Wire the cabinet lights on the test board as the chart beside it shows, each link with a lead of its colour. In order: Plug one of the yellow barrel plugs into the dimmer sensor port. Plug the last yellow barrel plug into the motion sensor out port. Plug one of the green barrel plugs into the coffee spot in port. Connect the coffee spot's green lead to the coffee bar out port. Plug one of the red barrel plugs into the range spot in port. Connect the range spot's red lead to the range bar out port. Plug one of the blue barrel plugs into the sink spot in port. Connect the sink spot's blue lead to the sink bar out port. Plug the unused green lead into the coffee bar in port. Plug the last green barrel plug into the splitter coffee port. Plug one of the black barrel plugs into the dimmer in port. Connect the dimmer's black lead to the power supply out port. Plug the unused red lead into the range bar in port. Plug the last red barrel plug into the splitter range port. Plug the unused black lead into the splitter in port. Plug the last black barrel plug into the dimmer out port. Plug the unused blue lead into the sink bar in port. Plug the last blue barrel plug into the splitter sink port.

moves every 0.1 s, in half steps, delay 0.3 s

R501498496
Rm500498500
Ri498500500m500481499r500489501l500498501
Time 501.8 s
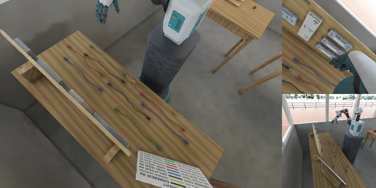C566 R472636420500600500435500424096t515488623i521606624m504606625r487607622l472604602e495584517

Ri496500500m500456485r500458494l502476507
Ri495500500m502445462r502437467l506446496
Rm502459456r503449447l507439468
Ri498500500m502482469r502477457l505461455
Rl501489465
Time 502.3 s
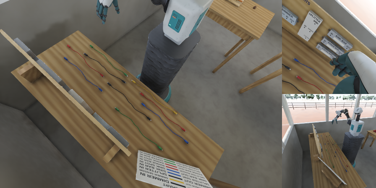C566 R472636420500600500435500424080t515488623i517606624m504561609r488563614l474577609e495584517

Rm500499494r500500496l500500486
Rt500501500i500499500m500500495r500501495l500501494
R501492496t500511501i500489501l501501496
R503488497t500514501i500488501
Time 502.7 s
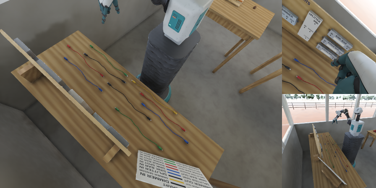C566 R472636420500600500435500424071t515488623i516605624m506543578r490540571l478538563e495584517

R503488497t500514499i499485495r500500499
R501492496t500511493i500486488
Rt501513485i501487483
Rt500510485i501490488
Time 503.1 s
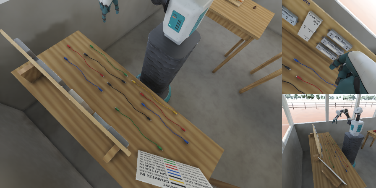C566 R472634420500600500435500424051t515502624i515591624m506544574r490541566l479539560e496583517

Rt501511489i501490494
Rt501511495i501490499
Rt501510498i501495500
R504496493t500503499i500495500
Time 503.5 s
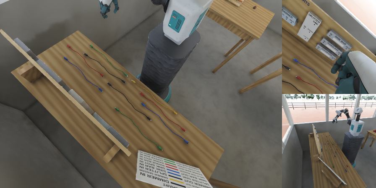C566 R472634420500600500435500424028t516516608i516575608m506543574r490540566l479539560e496583517

Ri500497500
R503496494t500499500
Rt500502500
Rt501504500
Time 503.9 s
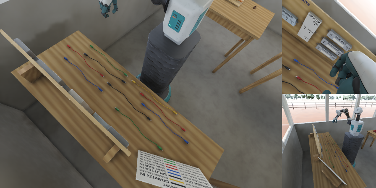C566 R472634419500600500435500424016t517524606i517567608m506543574r490540566l479539560e497582516

Rt500502499i500497499
Rt500501500i500498500 B500504502
Rt500504499i501495498m500500498r500500498l500500498 B500511507
Rt500501500i500501500m500500501r500499500l500499500 B499519513
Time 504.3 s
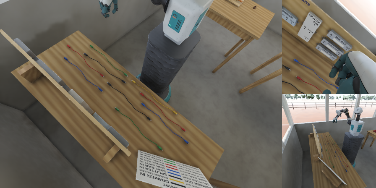C566 R472634419500600500435500424013t517526606i517566608m506543574r490540566l479539560e497582516

Rm500500501r500500501 B498528518
Rt500499501r500500501l500500501 B498536523
B498543527
B498548531
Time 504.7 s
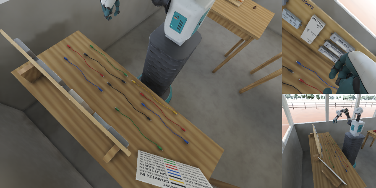C566 R478634411500600500438500422011t517528606i518565607m506543574r490540566l479539559e501580508

B497554534
B496558537
B495561540
B496563541
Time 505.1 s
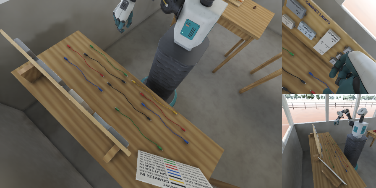C566 R499634389500600500445500417012t517528607i518566607m506543574r490540566l478539560e512581488

B496565542
B495566542
B495565542
B496563540
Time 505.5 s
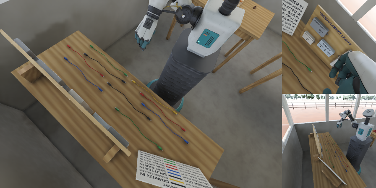C566 R528634363500600500456500410012t517528607i518566607m506543574r490540566l478539560e528581463

B496559538
B496555536
B497550532
B498545529
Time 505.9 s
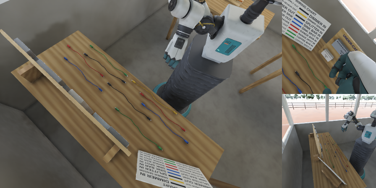C566 R561634341500600500467500406012t517528607i518566607m506543574r490540566l478539560e548582441

B498537524
B498530519
B499522514
B499514510
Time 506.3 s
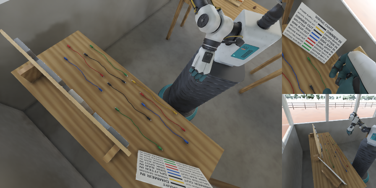C566 R586634328500600500476500403012t517528607i518566607m506543574r490540566l478539560e563583426

B500506504
hold
hold
hold
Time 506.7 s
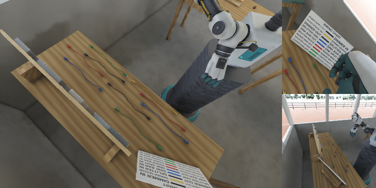C566 R595634324500600500479500402012t517528607i518566607m506543574r490540566l478539560e569583421

hold
hold
hold
R503498497499500498500
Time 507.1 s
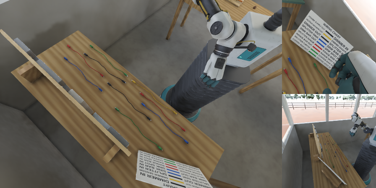C566 R593634324500600500479500402012t517528607i518566607m506543574r490540566l478539560e569581421

R505500494500502494500
R508500493499506490500
R514502491498508486500
R520502490498508482500
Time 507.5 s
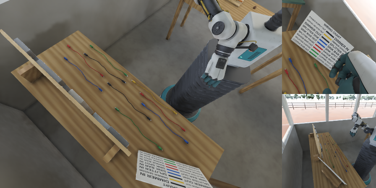C566 R594634324502600500478500402012t517528607i518566607m506543574r490540566l478539560e569582421

R524502488499510477500
R526502488500514473500
R527504485501516468500
R530504482501518464500
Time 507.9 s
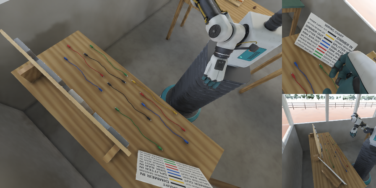C566 R598635322516599498472503404012t517528607i518566607m506543574r490540566l478539560e567584420

R532502482501520462500
R532500482503524457500
R533498479504526453500
R531496478505528448500
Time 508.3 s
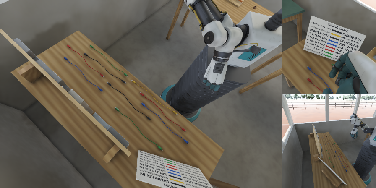C566 R605636319540592495461512409012t517528607i518566607m506543574r490540566l478539560e565587417

R530494476508530445500
R528492475511532442500
R525492471515536439500
R518490471518538436500
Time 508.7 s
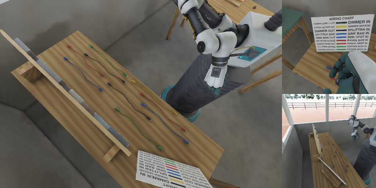C566 R612635315570571487451533419012t517528607i518566607m506543574r490540566l478539560e560594414

R514490471521538433500
R507492469524540430500
R500494466528542427500
R494494466529542426500
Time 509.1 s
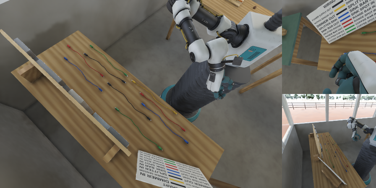C566 R617632308590534471456566439012t517528607i518566607m506543574r490540566l478539560e557603412

R486500467535542422500
R479506465538542421500
R472512465542542418500
R467520468544542417500
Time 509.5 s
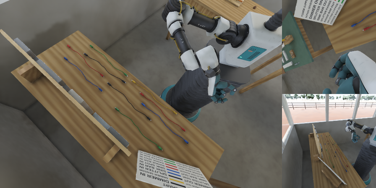C566 R614630301584493446487594468012t517528607i518566607m506543574r490540566l478539560e554614410

R461528470545542415500
R456536474547542414500
R453548477550540411500
R454556481550538411500
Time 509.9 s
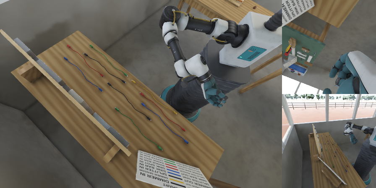C566 R605634293549472418542591495012t517528607i518566607m506543574r490540566l478539560e552626410

R454564485551540409500
R453572491551540409500
R458580498551538407500
R461584504550536405500
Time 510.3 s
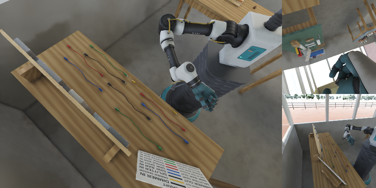C566 R593647289507489401590544501012t517528607i518566607m506543574r490540566l478539560e554639412

R465586509548536406500e521558527
R469590514548538406500e525560526
R472592519545538409500
R476592524543538409500
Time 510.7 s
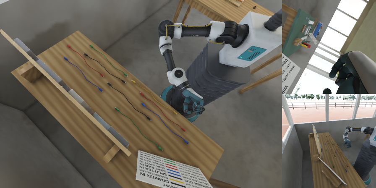C566 R582667290486531406595478478012t517528607i518566607m506543574r490540566l478539560e557651417

R482592529543540409500
R485590532541542410500
R487590531539548410500
R488582529538550419500
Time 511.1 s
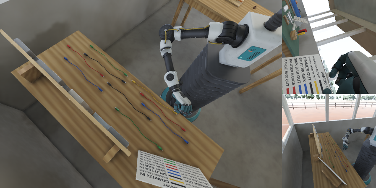C566 R577689296496567426552438441012t517528607i518566607m506543574r490540566l478539560e563662423

R492568521533548437500
R495546510527540458500
R499530504523532472500
R503522503521526479500
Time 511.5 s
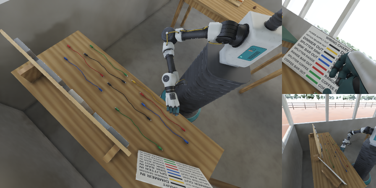C566 R575707303518581444488445417012t517528607i518566607m506543574r490540566l478539560e571672429

R505516503520522483500
R508512504519520486500
R510512505519518486500
R513512507517516486500
